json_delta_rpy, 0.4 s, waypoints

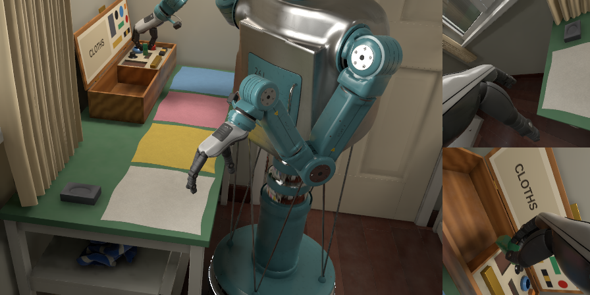R 132 -666 895, -15 -27 -95, 88 -48 0, 13, tips 15 33 124, 21 61 125, 3 60 126. L 431 116 879, 0 0 -100, -100 0 0, 96, tips 15 12 123, 21 -106 124, 4 -106 125. Base. Camera 1007 787 1493, -57 -64 -52, -77 63 7

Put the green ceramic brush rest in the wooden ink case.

{"right": {"position": {"x": -44.8, "y": -60.1, "z": -3.8}, "rotation": {"roll": -0.3, "pitch": 0.1, "yaw": -8.4}, "grip": 0.00, "thumb": {"thumb_x": 0.0, "thumb_y": 17.0, "thumb_z": -6.0}, "index": {"index_x": -0.5, "index_y": -10.5, "index_z": -3.5}, "middle": {"middle_x": 1.0, "middle_y": -8.0, "middle_z": -4.0}}, "left": {"position": {"x": 0.3, "y": -0.1, "z": 0.1}, "rotation": {"roll": 0.0, "pitch": -0.1, "yaw": 0.0}}, "base": {"forward": 0.1, "left": -0.1, "turn_left": 0.0}}
